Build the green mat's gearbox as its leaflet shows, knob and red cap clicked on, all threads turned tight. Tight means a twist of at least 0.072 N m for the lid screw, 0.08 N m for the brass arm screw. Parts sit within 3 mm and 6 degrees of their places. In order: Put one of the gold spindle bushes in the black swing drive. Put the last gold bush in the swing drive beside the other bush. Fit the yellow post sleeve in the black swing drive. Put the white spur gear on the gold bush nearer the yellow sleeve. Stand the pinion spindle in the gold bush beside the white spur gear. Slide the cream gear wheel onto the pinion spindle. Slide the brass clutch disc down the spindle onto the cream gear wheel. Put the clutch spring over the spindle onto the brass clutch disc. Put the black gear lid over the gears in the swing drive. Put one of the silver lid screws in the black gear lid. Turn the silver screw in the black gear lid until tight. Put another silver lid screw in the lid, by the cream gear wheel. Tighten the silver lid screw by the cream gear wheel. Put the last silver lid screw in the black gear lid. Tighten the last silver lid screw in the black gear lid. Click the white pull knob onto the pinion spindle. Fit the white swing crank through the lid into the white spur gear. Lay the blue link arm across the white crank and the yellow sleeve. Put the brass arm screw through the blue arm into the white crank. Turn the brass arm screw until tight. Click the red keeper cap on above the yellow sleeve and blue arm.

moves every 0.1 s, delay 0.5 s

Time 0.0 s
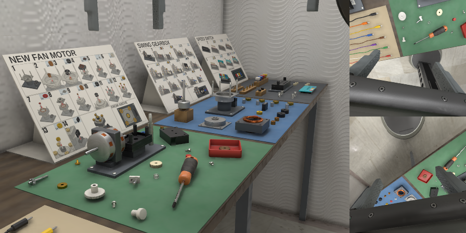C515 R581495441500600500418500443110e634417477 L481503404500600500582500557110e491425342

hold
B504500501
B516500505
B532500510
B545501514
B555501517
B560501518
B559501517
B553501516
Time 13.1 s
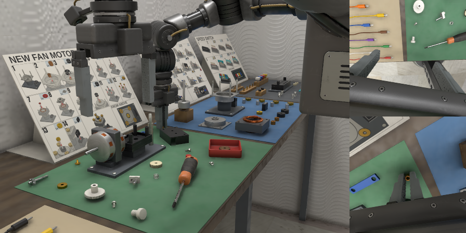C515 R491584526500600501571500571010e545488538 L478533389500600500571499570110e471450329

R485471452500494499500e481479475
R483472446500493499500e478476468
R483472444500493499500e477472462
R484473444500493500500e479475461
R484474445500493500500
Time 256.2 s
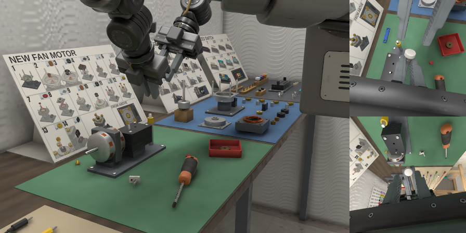C515 R492534469457577454586521454028e560469548 L487543464515576563586521454010e458479362

hold
R500500500500500500471
hold
hold
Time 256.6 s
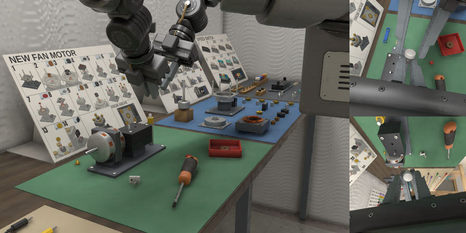C515 R489539466457577454586521454028e556472546 L487543464515576563586521454010e458479362

hold
hold
hold
hold
hold
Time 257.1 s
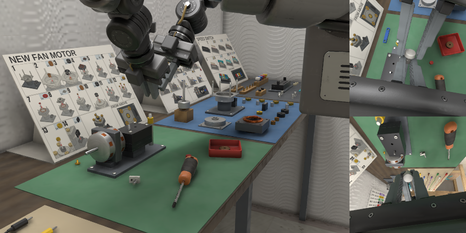C515 R489539465457577454586521454019e556472546 L487543464515576563586521454010e458479362

L500500500500500500511
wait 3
L499496496
L498489488499500500500e501488488
R499501500503500497500 L493487475495498499496e503480483
R495502502507501493500 L488494461487494498500e504474482
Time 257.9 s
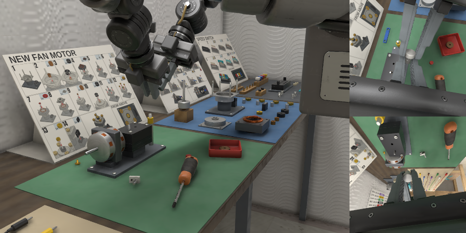C515 R489539466457577454586521454017e556472546 L487543464515576563586521454020e458479362

R486511501513502486500 L482505449479489498500e505474487
R474524497520504479500 L480513442474487498500e505475493
R467534494525505474500 L478517439472485498500e505477497
R465536493527506474500 L476517438472484499500e505479501
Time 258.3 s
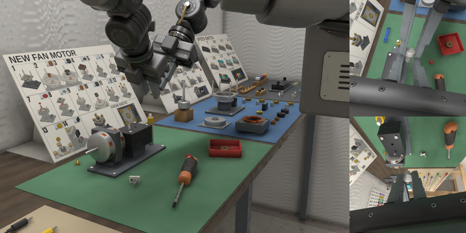C515 R489539466457577454586521454017e556472546 L487542463515576563586521454021e458478360

R471530494524506478500 L478516439473484501500e505482505
R479520495518505485500 L480514442474484503500
R489510498511503492500 L485511453478486503500
R496504500505501497500 L489507467483490503500e502491509
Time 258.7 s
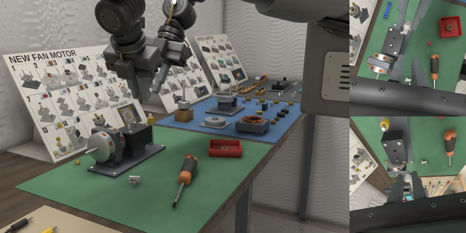C515 R485543466469589466588513455017e545466534 L481542446510588546591510461017e460469355

R499502502502500499500 L493504481490494502500e503490509
L497502492495498501500
hold
R500500499
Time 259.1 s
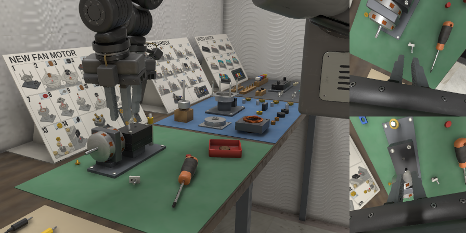C515 R473555464497600495587500450017e526465499 L472548423504599516598500479017e462462355

hold
hold
R501502499
R501503499
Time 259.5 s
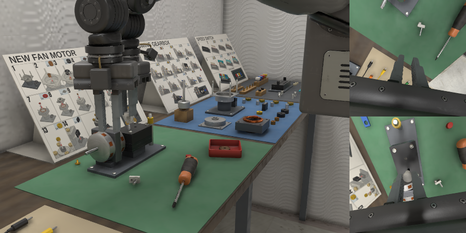C515 R472556464500600500586500450017e524466492 L469550414500600500599500489017e462459357

R501504498
R500504499
R500504500 L500500500
R500504501
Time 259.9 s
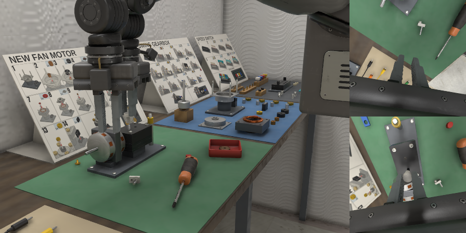C515 R472556464500600500586500450017e524466492 L469550414500600500599500488017e462459357

R500504500
R500505500
hold
hold
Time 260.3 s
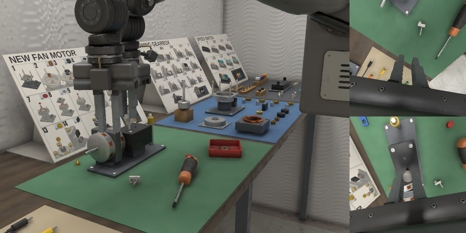C515 R472557463500600500586500450017e523467492 L469550414500600500599500488017e463459357

R500500500
hold
hold
hold
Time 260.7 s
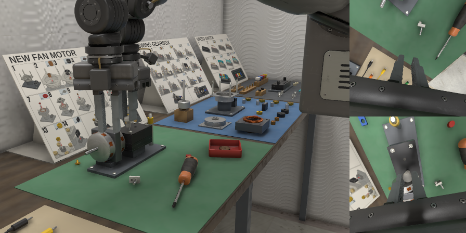C515 R472559463500600500586500450017e523468492 L469550414500600500599500488017e462459357

hold
hold
R500501500
R500502500
R500503500
R500505500
R500507500
R500509500
R500510500
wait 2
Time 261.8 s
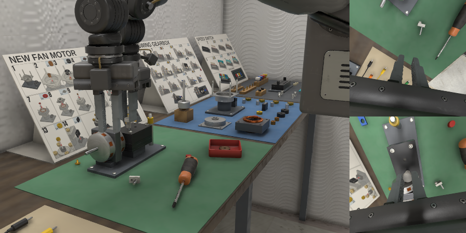C515 R472559463500600500586500450017e523468492 L469550414500600500599500488017e462459357

hold
R500508501
R500506501
R500503500
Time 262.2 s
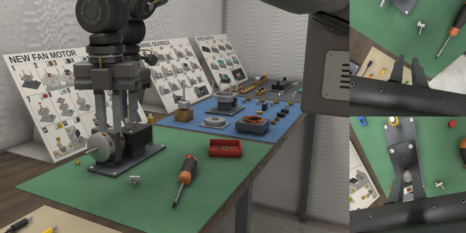C515 R472559463499600500586501450017e523469492 L469550414500600500599500488017e462459357

R500500500
R500499500
R500497500
hold
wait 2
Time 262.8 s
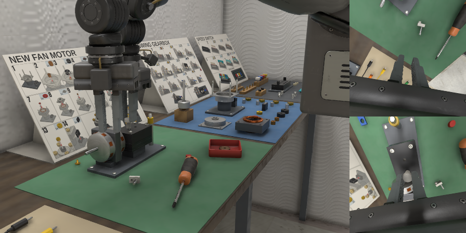C515 R472559463500600500586500450017e523469492 L469550414500600500599500488017e462459357

hold
hold
hold
hold
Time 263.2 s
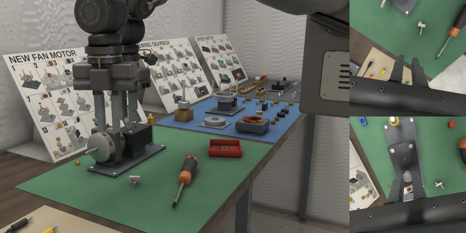C515 R472559463500600500586500450017e523468492 L469550414500600500599500488017e463459357

R501496500
hold
hold
hold
R501496500500500500510
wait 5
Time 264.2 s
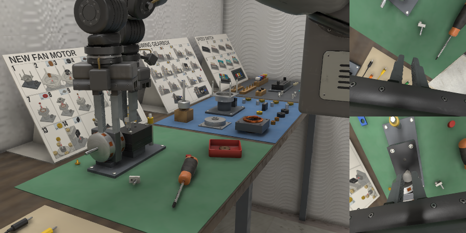C515 R472559463500600500586500450017e523468492 L469550414500600500599500488017e462459357

hold
hold
hold
hold
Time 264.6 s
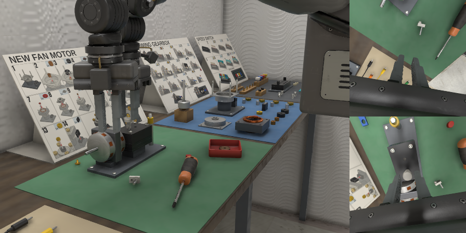C515 R472558463500600500586500450027e523467492 L469550414500600500599500488017e462459357

hold
R500501500
R500502500
hold
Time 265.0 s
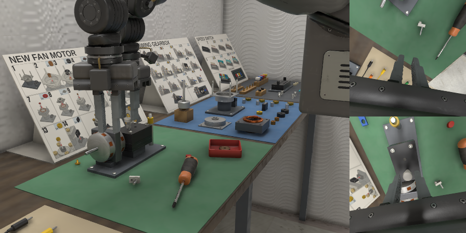C515 R472558463500600500586500450027e523468492 L469550414500600500599500488017e462459357

hold
hold
R503490501497492503496 L503506502
R507481503494483506500 L506515506
R513476505490471512500 L512529511
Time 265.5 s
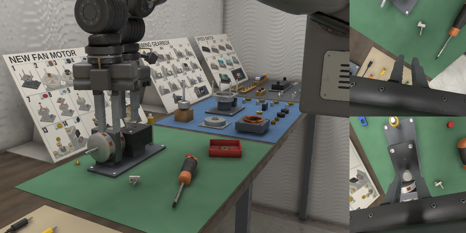C515 R472558463500600500586500450027e523468492 L469550414500600500599500488017e462459357

R518480507488462516500 L517539516
R520481508487457520500e535488569 L519546518
R520481507489455523500e539492566 L519546518
R520480506491456526500e542496562 L515538514
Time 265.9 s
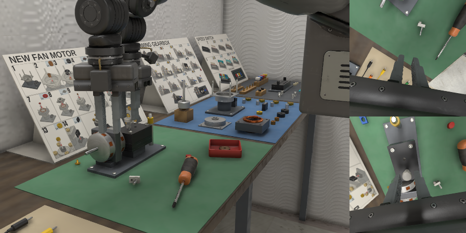C515 R473557463498600498589501455023e524467494 L469552414500600500599500488017e462459358

R521480505493458529500e543504558 L510525509
R521480506495459531500e545509555 L505512505
R521480507496461533500e546514551
R520480507498464534500
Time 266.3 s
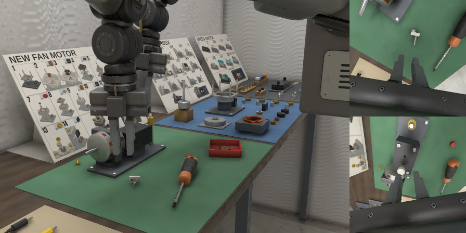C515 R479549466482596479598519500023e534461515 L475566420500600500599500488017e460469366

R519481507499469534500
R515485505500477527500
R510490503501485519500
hold
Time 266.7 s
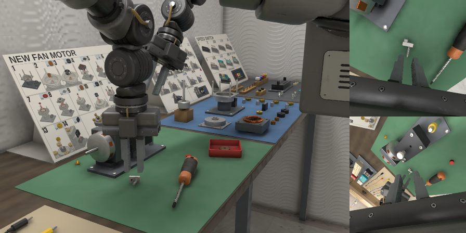C515 R486541468465583457571554546023e550461537 L479575423500600500599500488017e460477373

R501499499500497504500
hold
R500500500
hold
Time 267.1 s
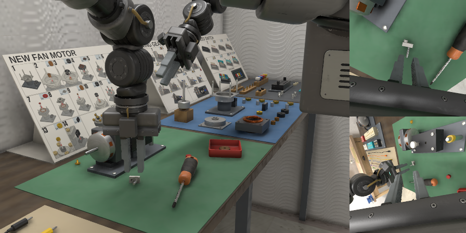C515 R493535470454567442524573564023e566468552 L479575423500600500599500488017e460477373

hold
L500512500
R500500500 L500523501500499500500
L500527501
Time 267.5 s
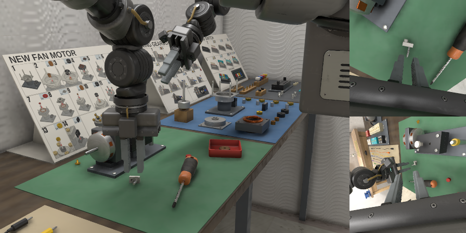C515 R494534470452564440516574566023e569469554 L479575423500600500599500488017e460477373

L499520501
L500511501
hold
hold
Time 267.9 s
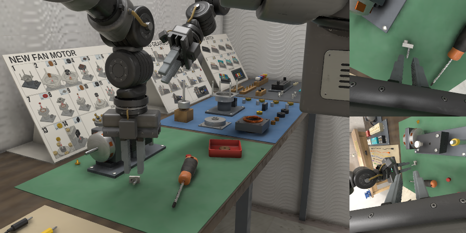C515 R494534470452564440517574566023e569469554 L479578423500600500599500488017e460478374

hold
L500500500500500500483
hold
hold
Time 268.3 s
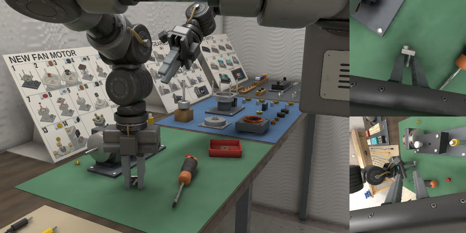C515 R494534470452564440517574566023e569469554 L479585424500600500599500489017e459484375

hold
hold
hold
hold
hold
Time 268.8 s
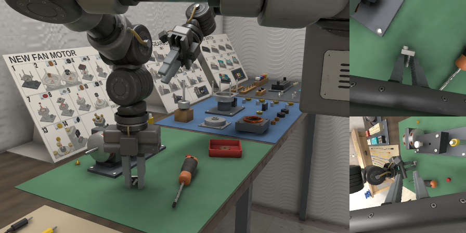C515 R494534470452564440517574566023e569469554 L479585424500600500599500489010e459485375

L502484510506503499500e499488491
L505467523514507497500e499480482
L508453539523513495500
L512451549529517494500
L512449556534518495500
L512448557536517497500
L511448556537516499500e499513471
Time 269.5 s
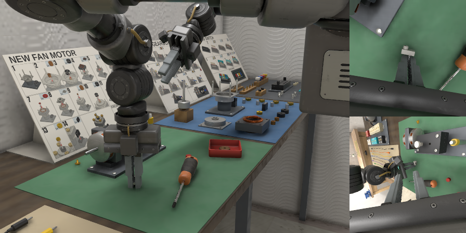C515 R494534470452564440517574566023e569470554 L479584425501600502599499488004e459484375

L511450552535515500500
L509460541528511501500
L506473527519507501500
L503486514511503501500
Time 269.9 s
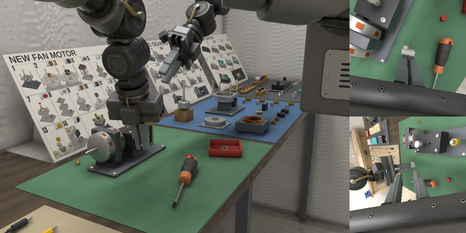C515 R494534470452564440517574566023e569469554 L483566441511594534595500469004e458479363

L501495506505501500500
L500499501
hold
hold
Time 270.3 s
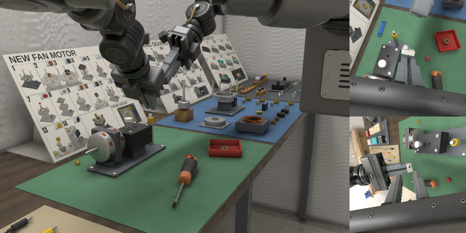C515 R494534470452564440517574566023e569469554 L488547460521572566588516455004e458483355

R497505496
R494509492499499499500
R492512488
R492511489
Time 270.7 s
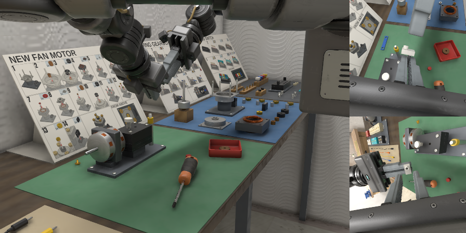C515 R494534470452564440517574566023e569469554 L488544464523565572586521454004e458486354

R494509491500499500500
R497506494
R499503497
hold
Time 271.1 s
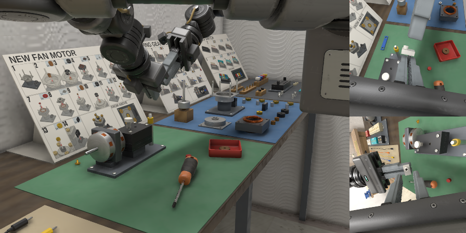C515 R493535469453564440517574565023e567471554 L488544464523565572586521454004e458486354

hold
R500500500500500500477
hold
hold
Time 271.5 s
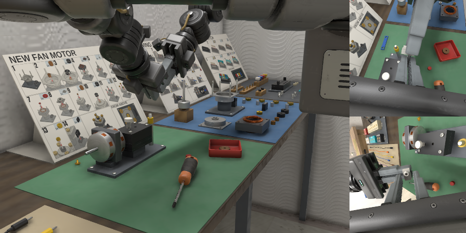C515 R490539465454564439516574565023e563473552 L488544464523565572586521454004e458486354

R500500500
hold
hold
hold
hold
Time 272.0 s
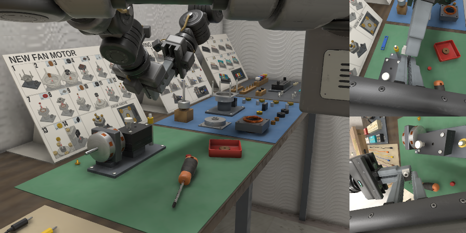C515 R490539465454564438516574565013e563474551 L488544464523565572586521454004e458486354

L500500500500500500511
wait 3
L499496495
L495489486498499499500
R500499502500503496500 L486488477492493495500
